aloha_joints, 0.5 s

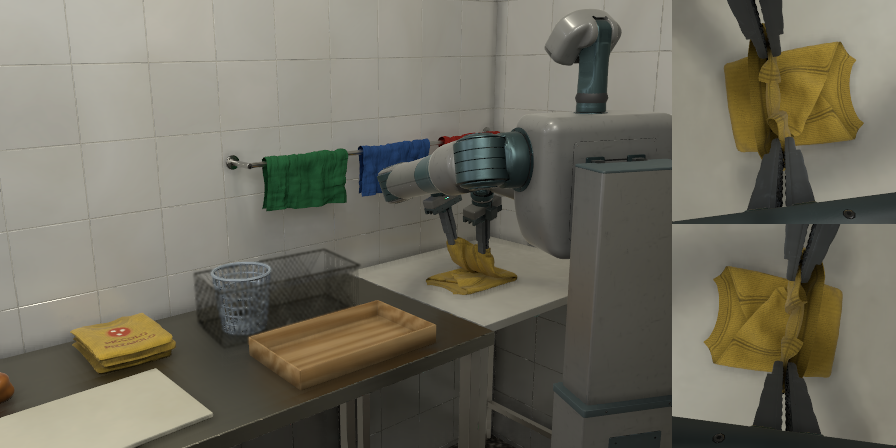R joints 57 9 -62 93 39 -113 37, 644 -25 131, 24 -15 -96, 42 -87 25, 5. L joints 74 12 -74 55 82 -81 -115, 761 32 132, -1 -27 -96, -42 88 -24, 5. Torso joints 884. Base. Camera -1235 810 710, 95 -18 -24, -20 -98 -2
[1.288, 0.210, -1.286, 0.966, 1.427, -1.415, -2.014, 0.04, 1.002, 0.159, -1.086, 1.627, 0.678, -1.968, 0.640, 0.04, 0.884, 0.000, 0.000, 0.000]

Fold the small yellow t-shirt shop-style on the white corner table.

[1.253, 0.269, -1.268, 1.044, 1.428, -1.370, -2.013, 0.00, 1.021, 0.137, -1.160, 1.613, 0.664, -1.965, 0.685, 0.00, 0.885, 0.000, 0.000, 0.000]
